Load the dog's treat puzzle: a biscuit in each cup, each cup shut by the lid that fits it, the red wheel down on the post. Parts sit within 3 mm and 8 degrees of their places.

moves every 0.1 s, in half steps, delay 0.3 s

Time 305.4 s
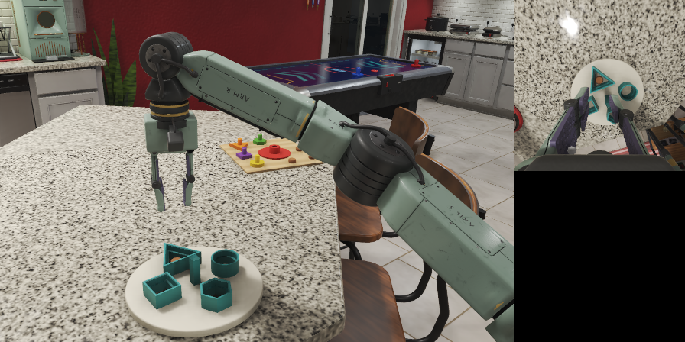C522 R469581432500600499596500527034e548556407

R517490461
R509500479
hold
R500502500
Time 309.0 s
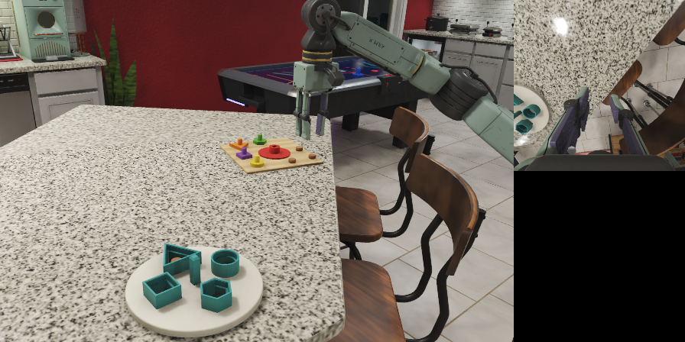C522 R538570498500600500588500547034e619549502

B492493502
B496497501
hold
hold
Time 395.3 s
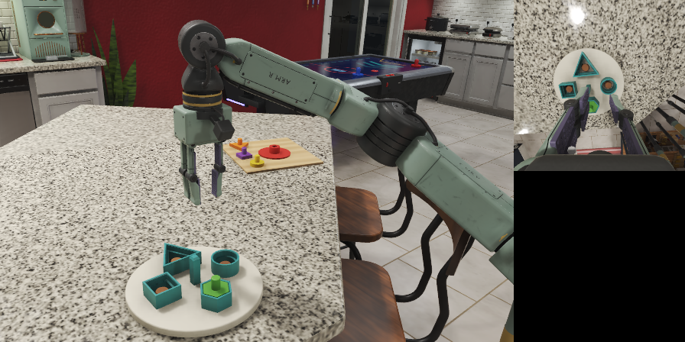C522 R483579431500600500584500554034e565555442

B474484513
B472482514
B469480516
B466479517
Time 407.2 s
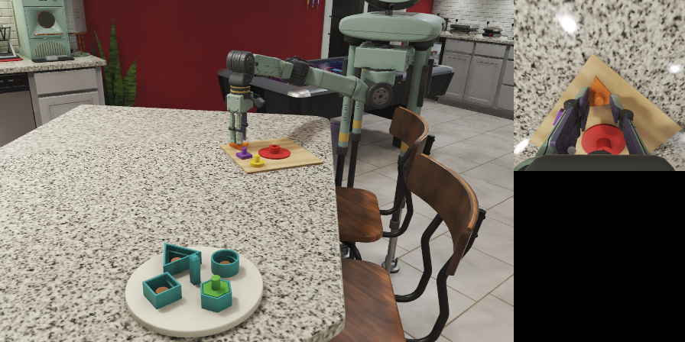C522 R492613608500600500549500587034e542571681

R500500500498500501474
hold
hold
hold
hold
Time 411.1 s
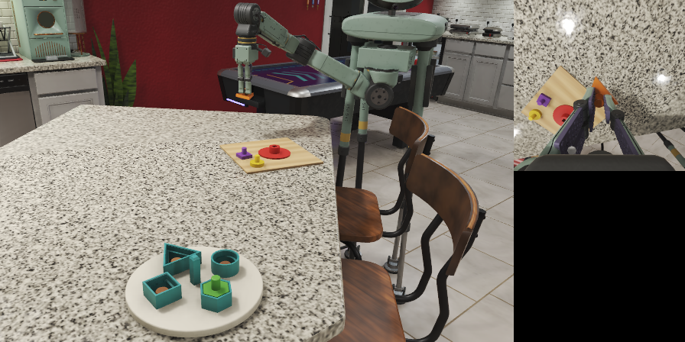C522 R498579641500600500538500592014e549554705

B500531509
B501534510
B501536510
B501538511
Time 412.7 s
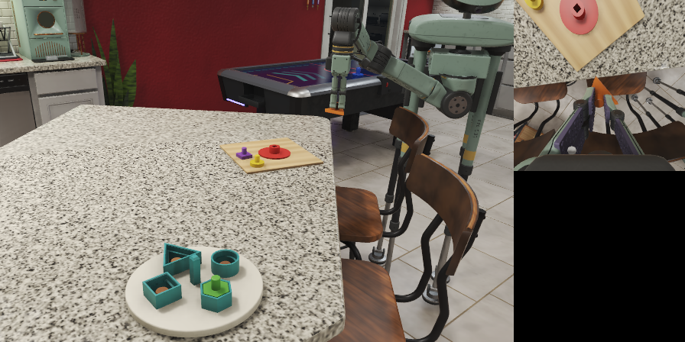C522 R575578595500600500526500597014e617554665

B501528508
B501524507
B500521506
B500517505
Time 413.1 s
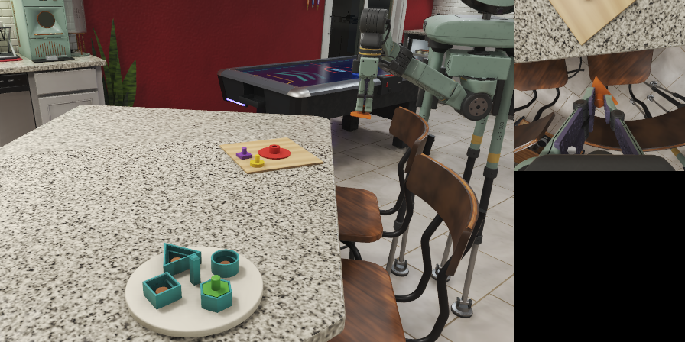C522 R590578587500600500523500597014e629554659

B500513504
B501508502
B500504501
hold
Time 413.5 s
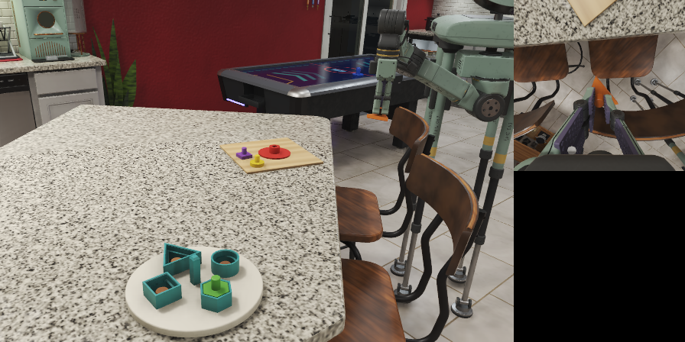C522 R601578582500600500521500598014e641554654

hold
hold
hold
hold
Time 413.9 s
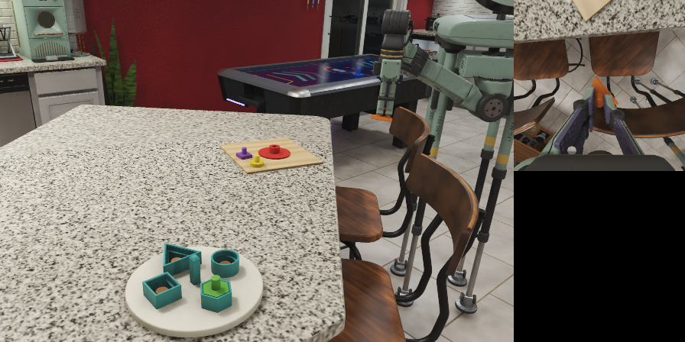C522 R602578581500600500521500598014e642554654

B502501499
B505503497
B509505496
B512507495
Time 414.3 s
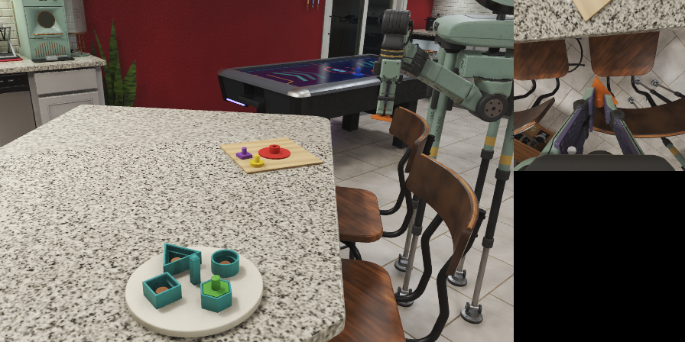C522 R602579581500600500521500598014e642554653

B515509493
B518511492
B521513490
B524514489
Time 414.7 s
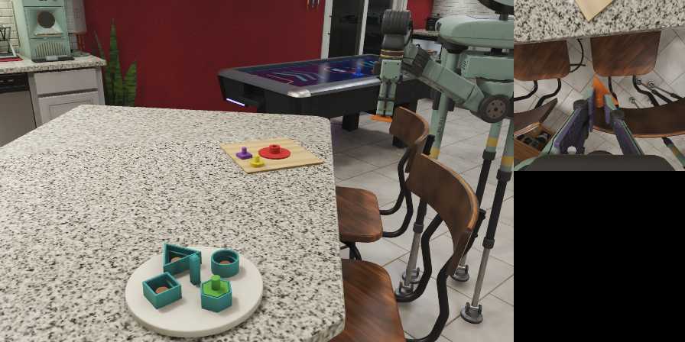C522 R601579579500600500522500597014e642554651

B527515488
B530517487
B533519485
B536521483
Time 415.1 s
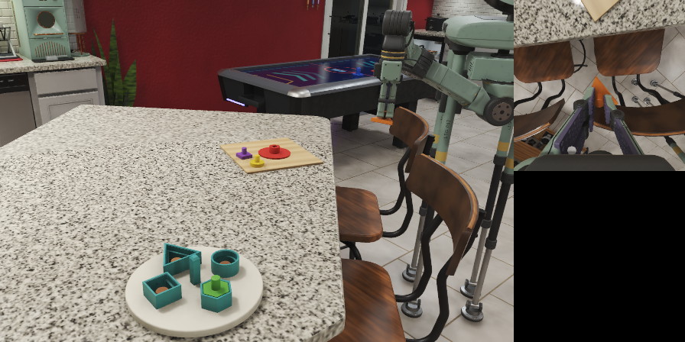C522 R600578572500600500525500597014e643554644

B538522482
B540523482
B544524480
B546526479
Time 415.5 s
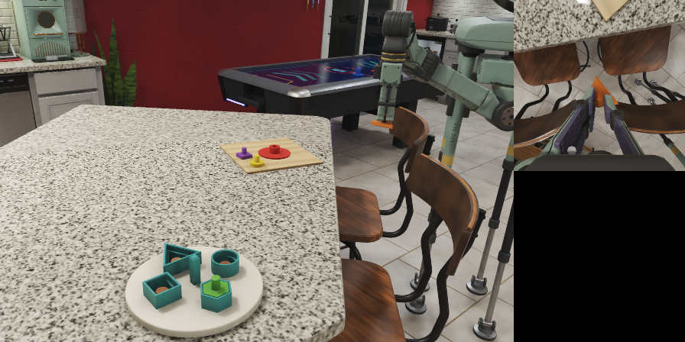C522 R597579561500600500531500595014e644554629

B548527478
B549528478
B551529477
B554530475
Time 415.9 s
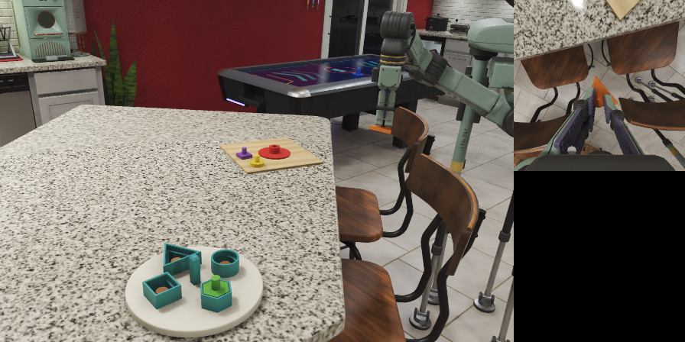C522 R593579548500600500537500593014e644554613

B556531474
B557532474
B560534473
B561534472
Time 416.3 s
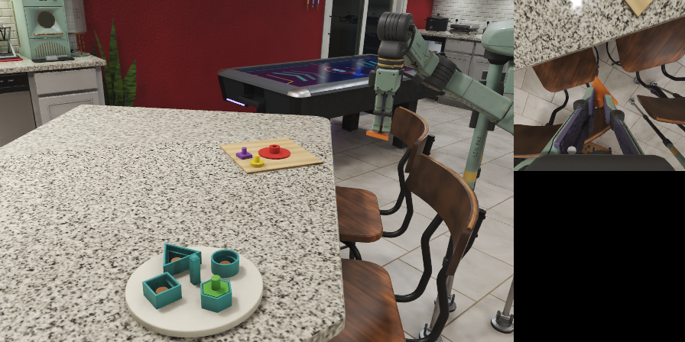C522 R588578535500600500542500591014e643554599

B563535472
B563536471
B564536471
B566536470
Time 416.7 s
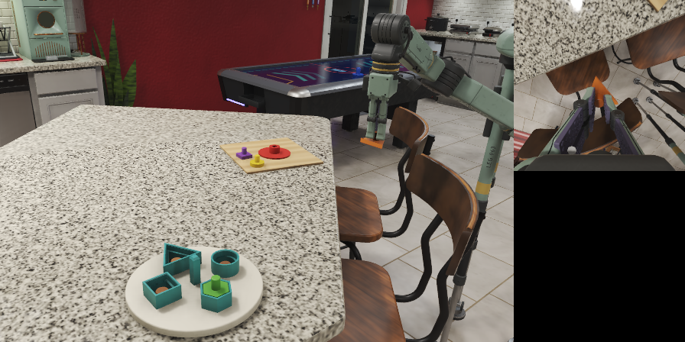C522 R579579517500600500551500586014e639554573

B566536470
B567537469
B567538470
B566537470
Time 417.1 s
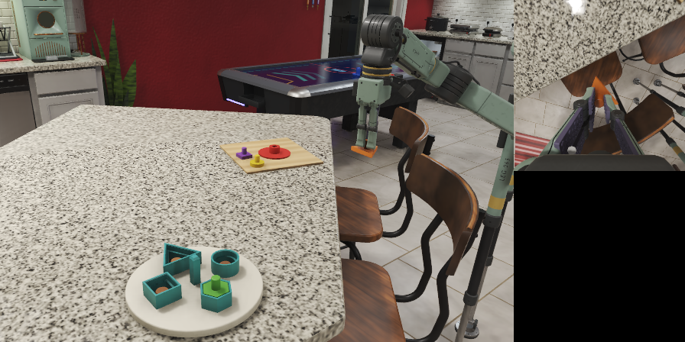C522 R569579500500600500558500581014e634554551

B566537470
B566536470
B567537470
B566537470
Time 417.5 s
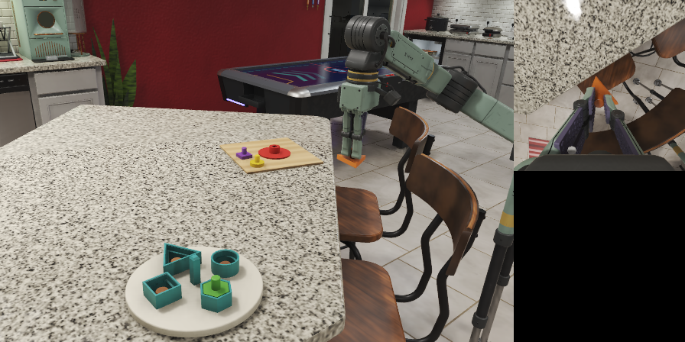C522 R557579484500600500565500576014e627554529

B566537470
B565536470
B563535471
B564536471
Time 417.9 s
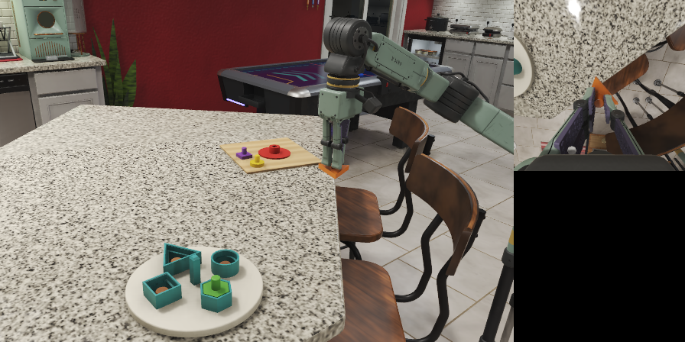C522 R544578470500600500572500569014e617554507

B562535472
B562535472
B560534472
B558532474
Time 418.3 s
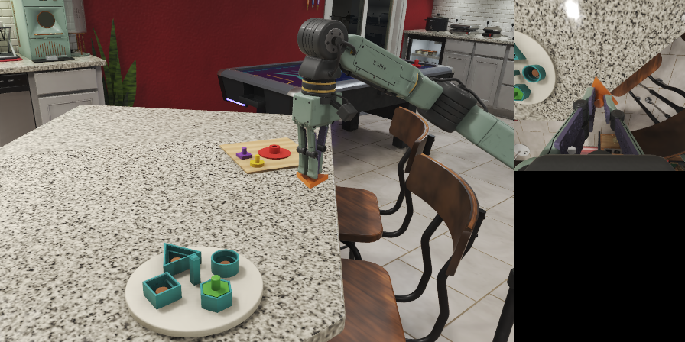C522 R530579456500600500578500563014e606554488

B556531475
B554530476
B553530475
B550528477
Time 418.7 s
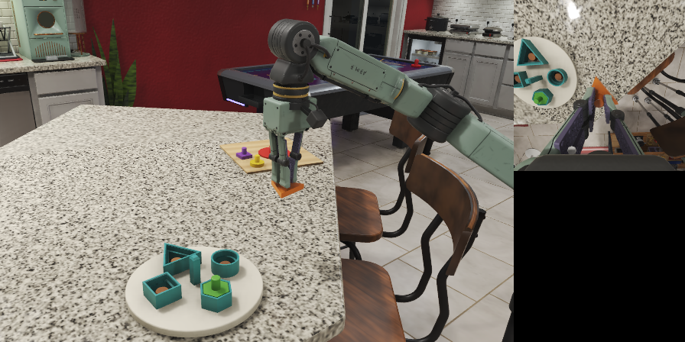C522 R516579446500600500583500556014e595554471

B548528478
B545526479
B544525480
B541523482
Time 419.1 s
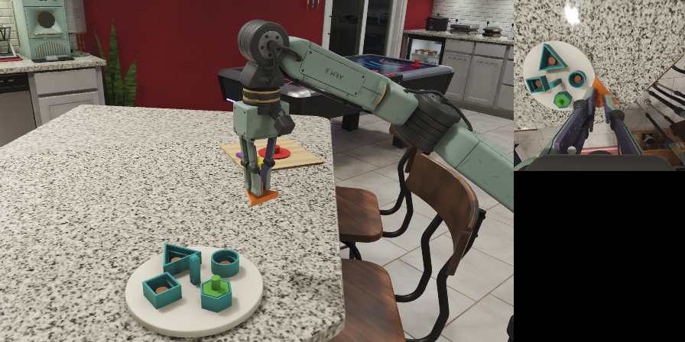C522 R505579438500600500586500551014e586554460

B539522482
B535520484
B532519485
B530517486
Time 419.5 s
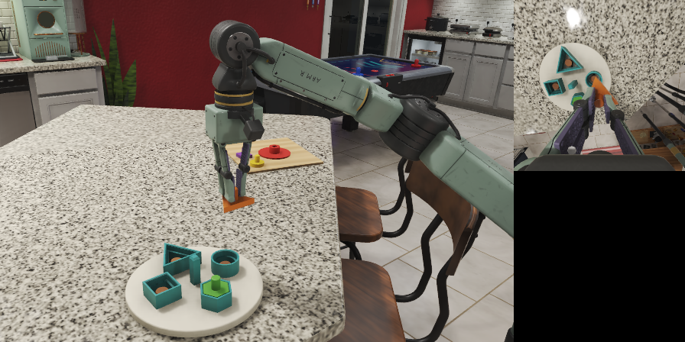C522 R494579432500600500589500546014e576554448

B528516487
B525514489
B521512490
B518511492
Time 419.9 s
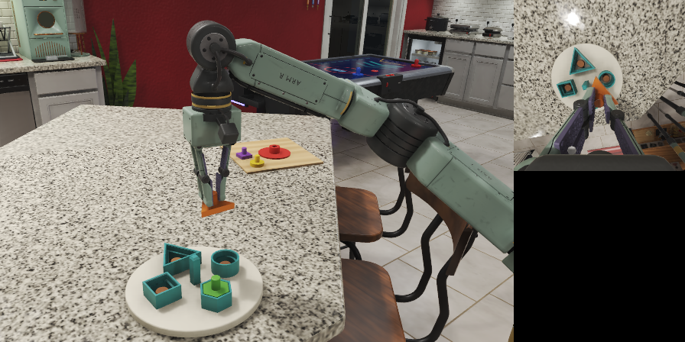C522 R485579427500600500591500542014e568554440

B515509493
B512507494
B509505496
B506504498
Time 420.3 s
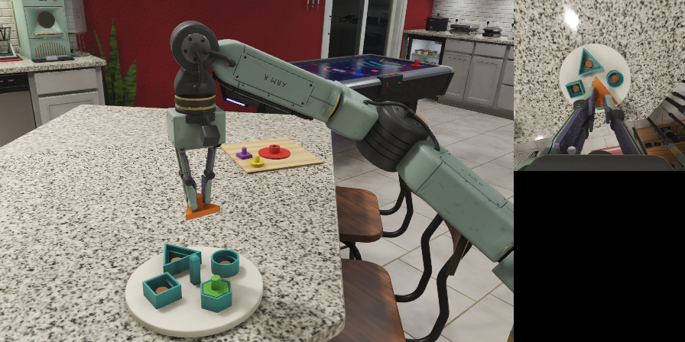C522 R480579425500600500592500539014e562554434

hold
hold
hold
hold
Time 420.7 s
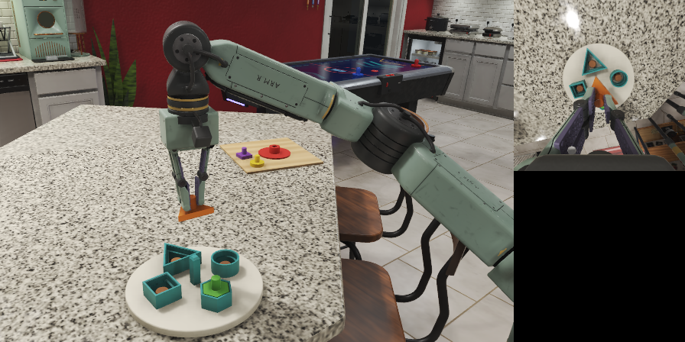C522 R478579423500600500592500538014e560554432

hold
hold
hold
R494510507
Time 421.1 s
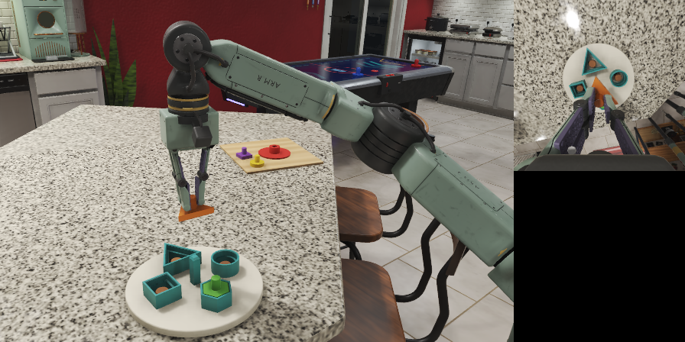C522 R478579424500600500592500538014e560554432

R484522515
R475540525500494500500
R469550530500488500500
R467558532501486502500
R470556529501486502500
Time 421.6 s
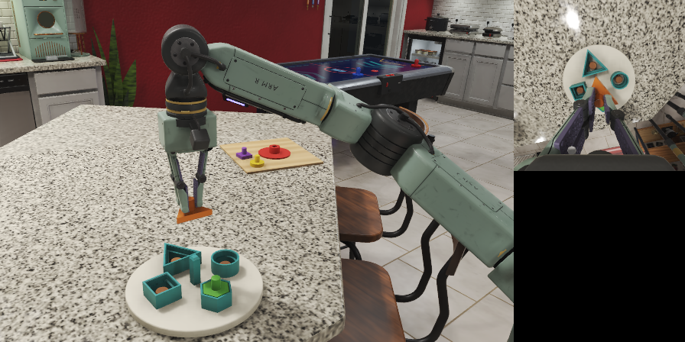C522 R476581425500600500592500538014e559555432

R480546521
R487532511
R496516506
R499504503500498500500
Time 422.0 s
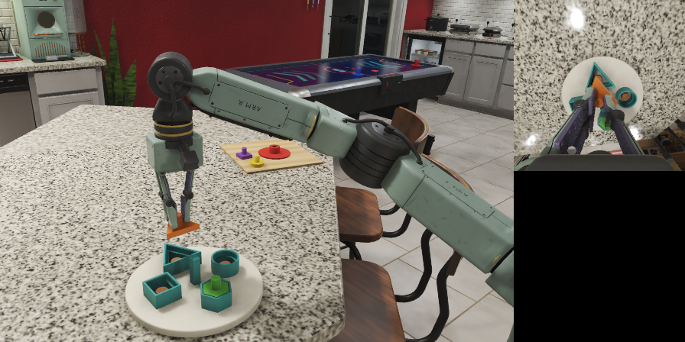C522 R469594432500600500588500548014e554563432

R500498500
R499498498500500500500
R500500500
R500504500
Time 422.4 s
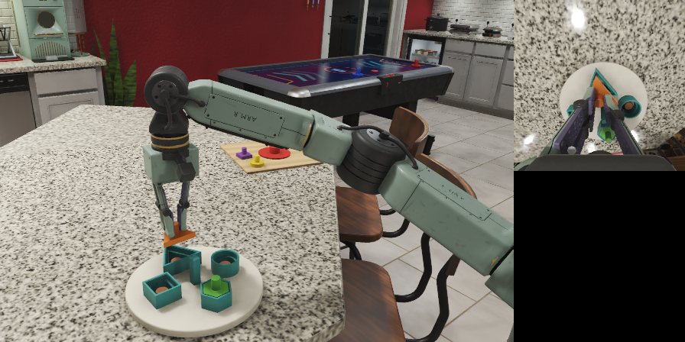C522 R468597433500600500587500549014e554564432

R502508499
R500510500
R500510500500498500500
R500510500
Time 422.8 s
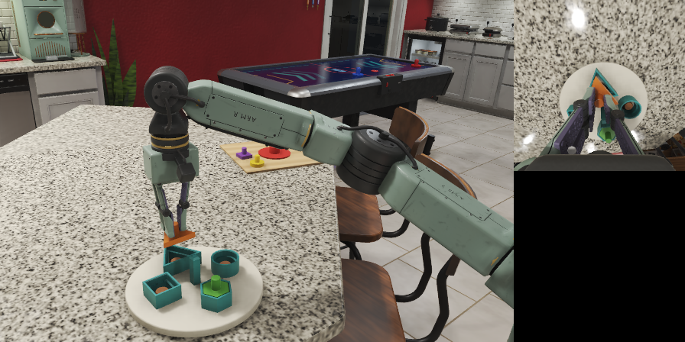C522 R468597433500600500587500549014e554564432

R500510500
R500510500
R500512500
R500510500500498500500
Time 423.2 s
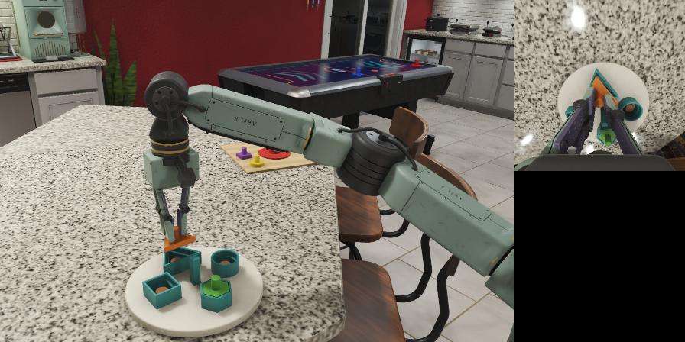C522 R468600433500600500587500549014e554565433

R500510500
R500510500
R500510500
R500510500
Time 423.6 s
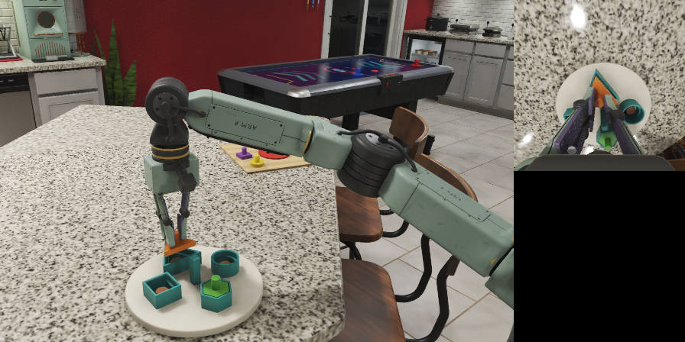C522 R468602433500600500587500550014e555567434

R500510500
R500510500
R500510500
R500510500
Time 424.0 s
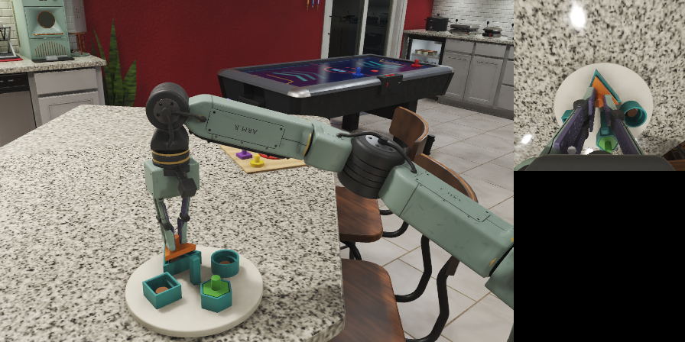C522 R468604433500600500587500550014e555568435

R500510500
R500512500
R500510500
R500506500
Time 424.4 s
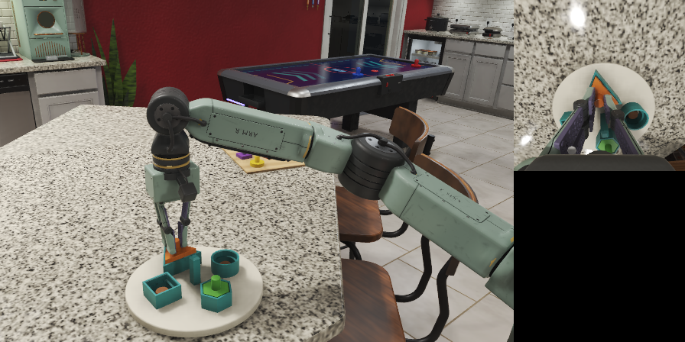C522 R468606433500600500587500550014e555568435

hold
hold
R500500500500500500514
hold
hold
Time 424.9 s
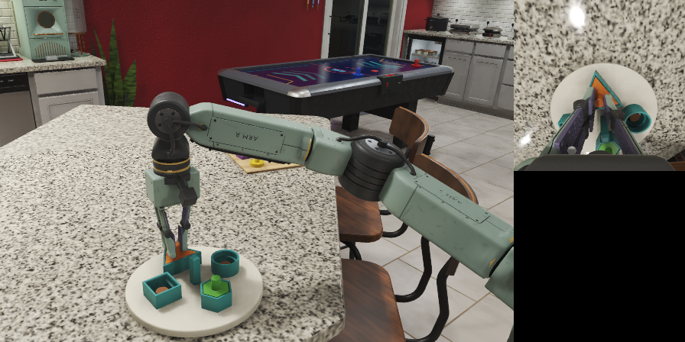C522 R468608433500600500587500550014e556569436

hold
hold
hold
hold
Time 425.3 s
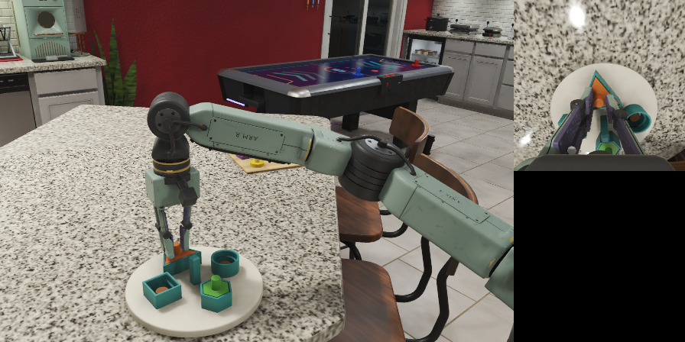C522 R468608433500600500587500550028e556569436

hold
R500484500
R500464500500502500500
R500440500500506500500
R502422499500512500506
R507410491500516500500
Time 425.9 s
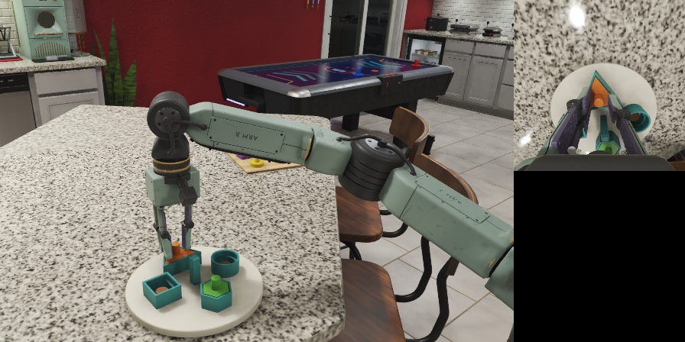C522 R468606433500600500587500550028e555568435

R515412483500516500500
R528426472500516500500
R538446461500514500500
R537472464
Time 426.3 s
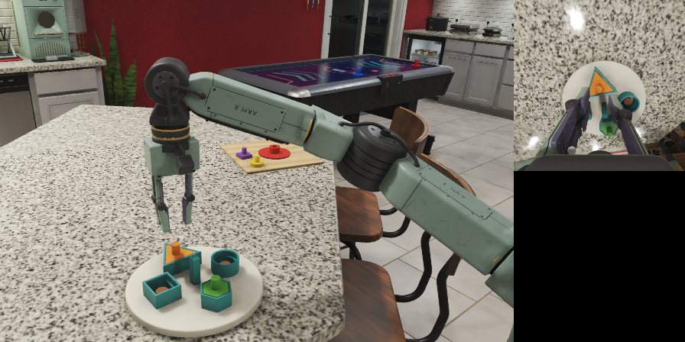C522 R469589432500600500591500542034e554559429

R528490472499502498500
R514500486
hold
R500500500500500500500
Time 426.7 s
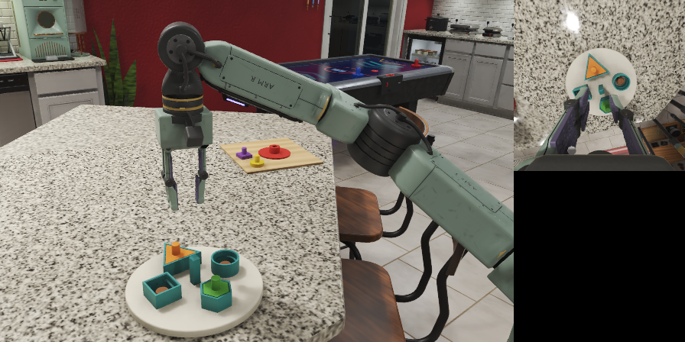C522 R476579425499600500594501534034e559554431

hold
hold
R500502500
B498499501
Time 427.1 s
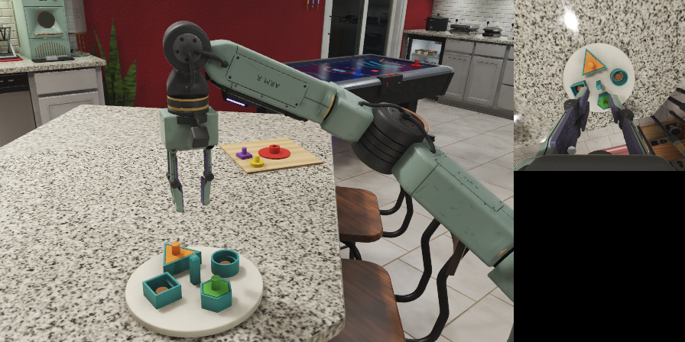C522 R478578423500600500594500534034e560554432

B496497502
B493495503
B490494504
B486492505
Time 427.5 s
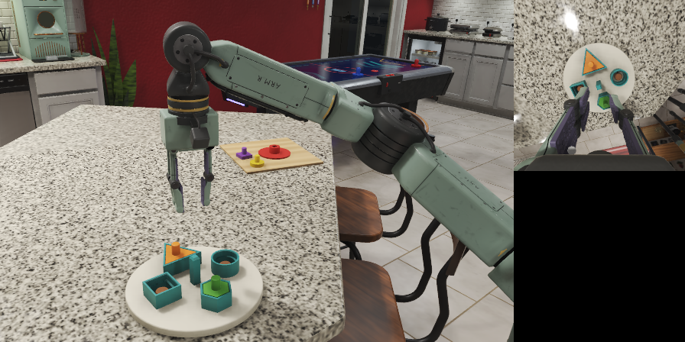C522 R478579423500600500594500534034e560554432

B483490506
B480487508
B478486509
B475484510
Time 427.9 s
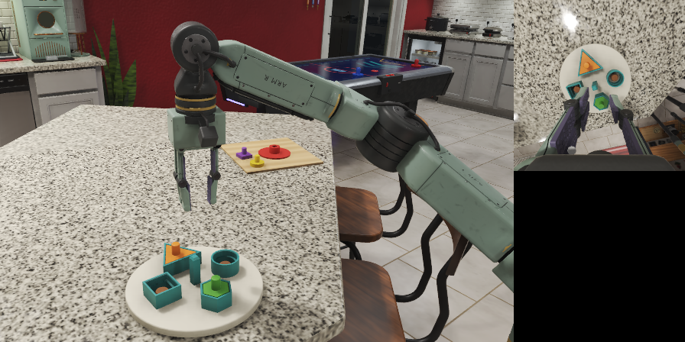C522 R481579425500600500593500536034e563554435

B473483510
B470481512
B467479513
B464477514
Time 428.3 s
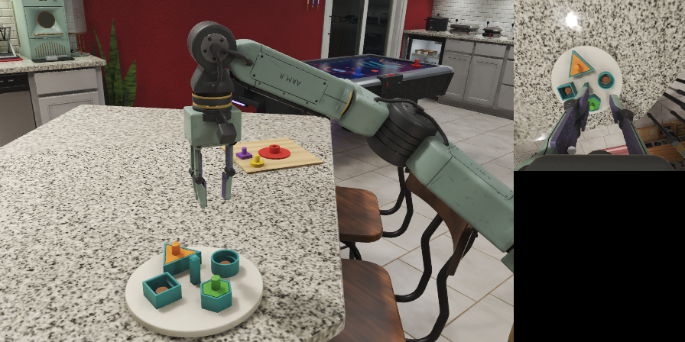C522 R488579430500600500592500539034e570554443

B461475515
B459474516
B457472517
B455471518
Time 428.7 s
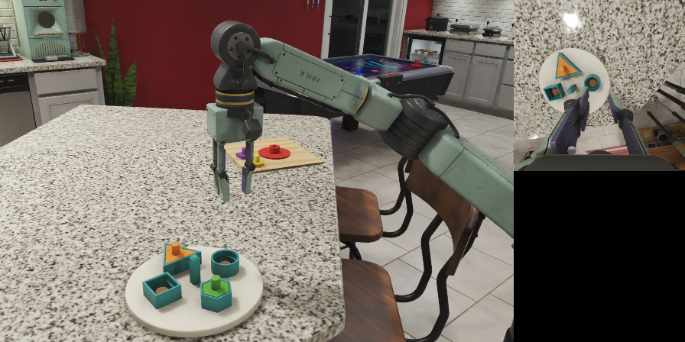C522 R498579437500600500591500542034e579554453

B453470519
B451469519
B449467520
B447466521
